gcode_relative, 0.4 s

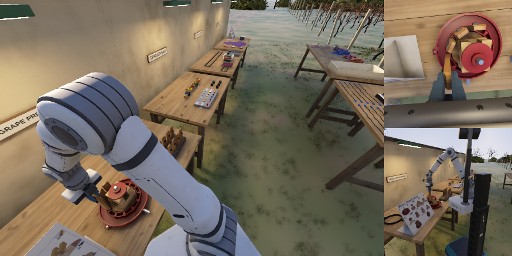R 417 323 236, 0 -1 -100, 61 -79 0, 11. Base. Camera -4 108 844, 64 -38 -67, -50 -86 0

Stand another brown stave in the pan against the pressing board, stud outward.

G91 G1 X0.2 Y-0.1 Z-57.1 A0.0 B0.0 C0.0 S0.0
